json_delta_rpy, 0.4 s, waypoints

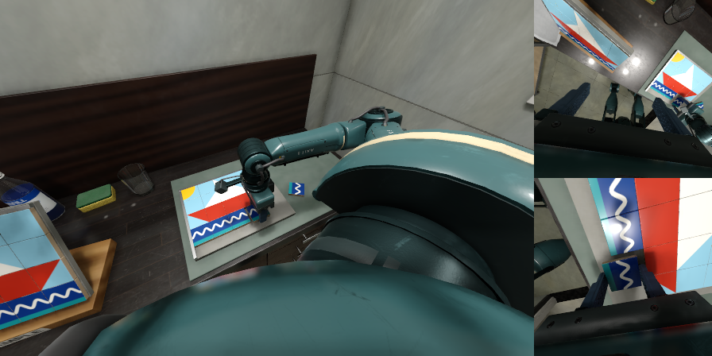R 319 -249 52, 2 -2 -100, 96 -30 2, 54. L 462 122 375, 0 0 -100, 1 -100 0, 110. Base. Head -45 46. Camera 87 -57 500, 49 -49 -72, -70 -71 0

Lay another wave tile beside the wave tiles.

{"right": {"position": {"x": 0.9, "y": 3.7, "z": -15.0}, "rotation": {"roll": -0.9, "pitch": -0.2, "yaw": 0.2}, "grip": 0.41}, "left": {"position": {"x": 0.0, "y": 0.1, "z": 0.0}}, "base": {"forward": -0.2, "left": 0.0, "turn_left": 0.0}}
